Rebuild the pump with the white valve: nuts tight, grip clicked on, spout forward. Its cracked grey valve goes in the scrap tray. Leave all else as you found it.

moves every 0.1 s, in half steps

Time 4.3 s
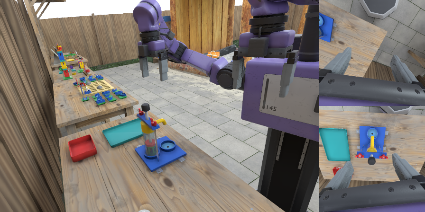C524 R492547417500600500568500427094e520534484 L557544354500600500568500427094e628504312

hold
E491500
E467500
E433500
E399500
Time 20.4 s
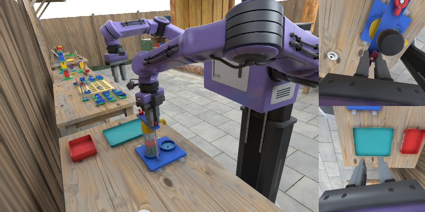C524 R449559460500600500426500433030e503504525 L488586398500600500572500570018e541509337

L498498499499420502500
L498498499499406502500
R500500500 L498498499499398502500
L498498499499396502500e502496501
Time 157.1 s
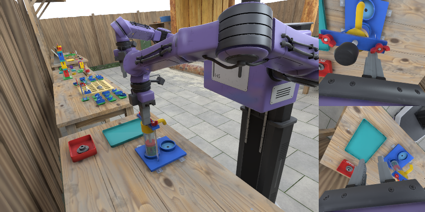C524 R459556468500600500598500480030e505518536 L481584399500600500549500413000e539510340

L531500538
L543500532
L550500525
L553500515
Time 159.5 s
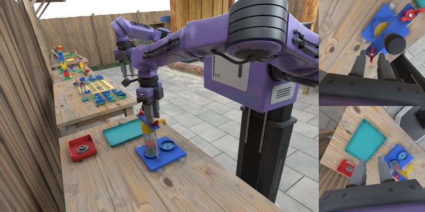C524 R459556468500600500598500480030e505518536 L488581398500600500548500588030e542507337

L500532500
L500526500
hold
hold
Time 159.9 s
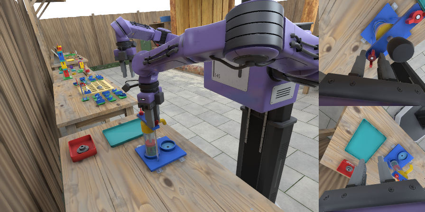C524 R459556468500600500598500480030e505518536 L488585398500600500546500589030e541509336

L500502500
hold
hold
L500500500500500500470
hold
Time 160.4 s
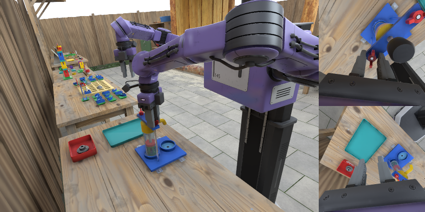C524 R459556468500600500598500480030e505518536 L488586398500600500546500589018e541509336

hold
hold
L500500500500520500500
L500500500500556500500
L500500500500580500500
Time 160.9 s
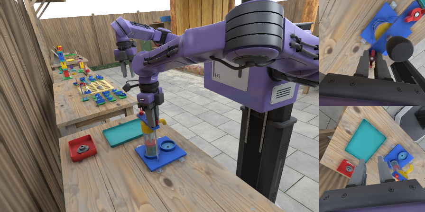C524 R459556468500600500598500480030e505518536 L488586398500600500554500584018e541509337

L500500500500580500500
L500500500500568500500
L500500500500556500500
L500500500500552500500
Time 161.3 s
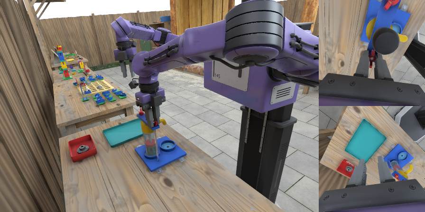C524 R459556468500600500598500480030e505518536 L488586398500600500583500556018e541509337

L500500500500550500500
L500500500500550500500
L500500500500550500500
L500500500500550500500
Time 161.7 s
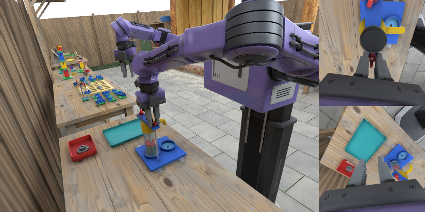C524 R459556468500600500598500480030e505518536 L488586398500600500595500532018e541509337

L500500500500550500500
L501500498500550500500
L501500498500550500500
L501500498500550500500
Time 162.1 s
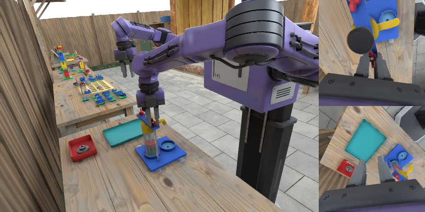C524 R459556468500600500598500480030e505518536 L488586398500600500600500505017e541509337

L500500500500552500500
L500500500500546500500
L500500500500538500500
L500500500500528500500
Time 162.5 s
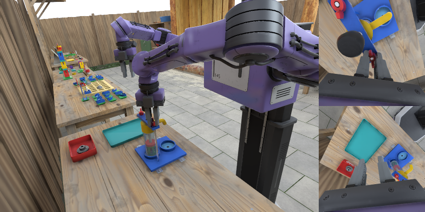C524 R459556468500600500598500480030e505518536 L488586398500600500598500481017e541509337

L500500500500496500500
hold
hold
hold
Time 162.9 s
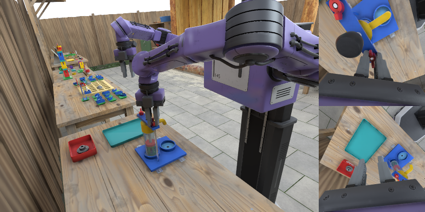C524 R459556468500600500598500480030e505518536 L488586398500600500598500481017e541509337

hold
L500500500500496500513
hold
hold
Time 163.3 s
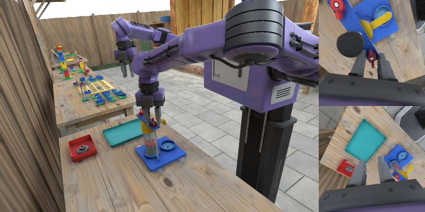C524 R459556468500600500598500480030e505518536 L488586398500600500598500482030e541509337

hold
L500494500
L500476500
L503454499
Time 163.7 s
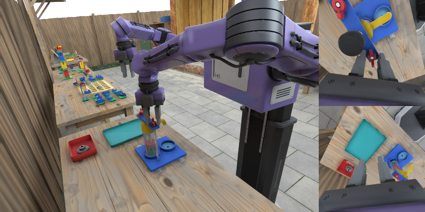C524 R459556468500600500598500480030e505518536 L488584398500600500599500483030e541509337

L509436489
L521428477
L544432454
L565440432
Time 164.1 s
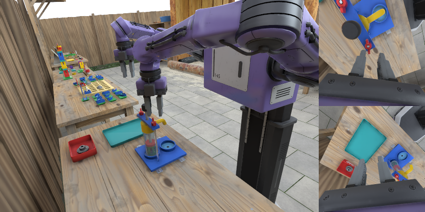C524 R459556468500600500598500480030e505518536 L491573394500600500599500483030e546503334

L578446417
L584448410
L584450408
L586450409
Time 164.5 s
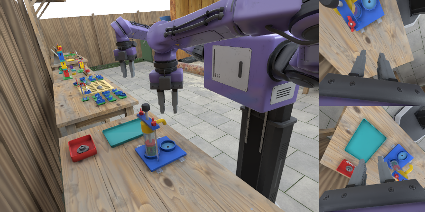C524 R459556467500600500598500480030e505518536 L504565380499600500599501483030e560499321

L586450409
L583452412
L571460424
L556470442
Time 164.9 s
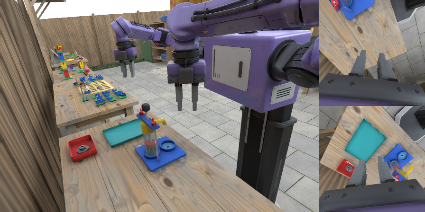C524 R459556467500600500598500480030e505518536 L517558367499600501599501483030e578499311

L535482465
hold
hold
hold
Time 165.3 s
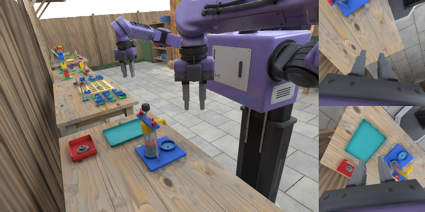C524 R459556468500600500598500480030e505518536 L520556364500600500599500483030e584500309

hold
hold
hold
hold
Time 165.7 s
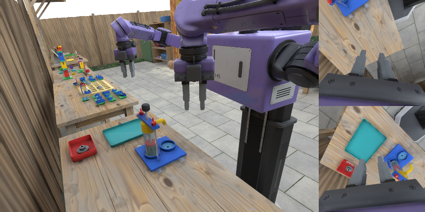C524 R459556468500600500598500480030e505518536 L520556364500600500599500483030e584500309

hold
hold
hold
hold
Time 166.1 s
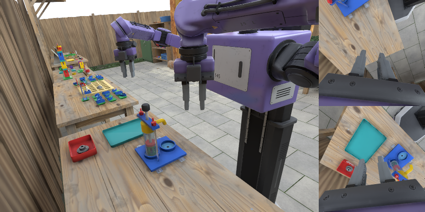C524 R459556468500600500598500480030e505518536 L520556364500600500599500483030e584500309

done
